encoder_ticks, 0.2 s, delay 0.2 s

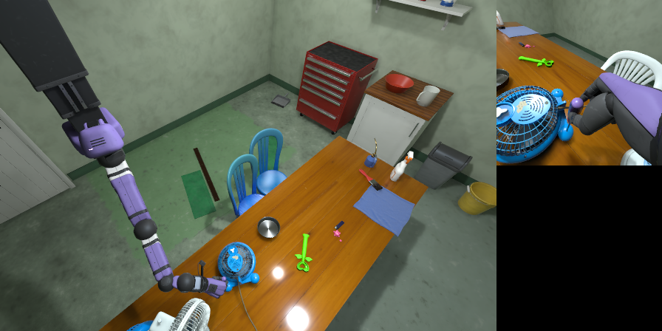R joints 12 46 35 -59 -42 32, 640 90 966, -20 43 -88, 93 37 -3, 1, tips 18 31 121, 16 63 122, 7 32 70, -8 28 65, -17 31 56. Torso joints 409. Base. Camera 967 -40 2238, -48 44 -76, 68 73 0
2182,2574,2447,1378,1569,2416,1,18,31,121,16,63,122,7,32,70,-8,28,65,-17,31,56,409,0,0,2048

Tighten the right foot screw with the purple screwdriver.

2173,2481,2612,1415,1528,2523,0,21,68,100,24,23,103,7,32,70,-8,29,63,-16,31,57,409,0,0,2048
